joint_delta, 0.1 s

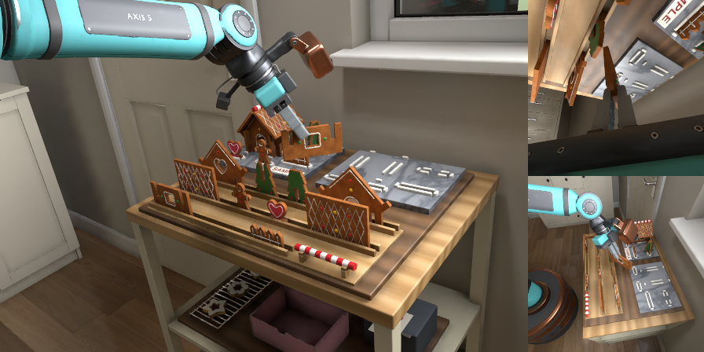R joints -15 1 104 -24 56 54, 733 102 168, 43 -24 -87, 48 88 -1, 6. Camera 238 -586 482, 46 78 -42, 83 -55 -13

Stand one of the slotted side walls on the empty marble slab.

R537527474563441333501
